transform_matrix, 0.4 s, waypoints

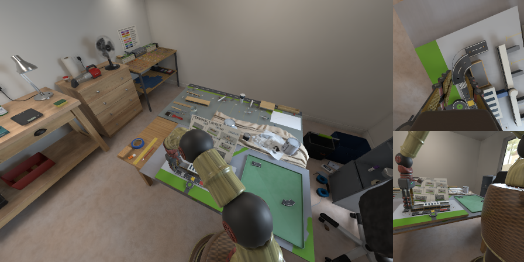R 542 417 112, -1 -1 -100, 79 -61 0, 36. Base. Camera 57 207 1047, 67 8 -73, 12 -99 0
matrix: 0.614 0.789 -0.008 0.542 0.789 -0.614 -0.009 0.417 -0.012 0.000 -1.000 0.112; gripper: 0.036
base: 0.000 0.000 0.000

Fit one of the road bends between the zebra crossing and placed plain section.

matrix: 0.617 0.787 -0.002 0.549 0.787 -0.617 0.003 0.433 0.001 -0.004 -1.000 0.070; gripper: 0.027
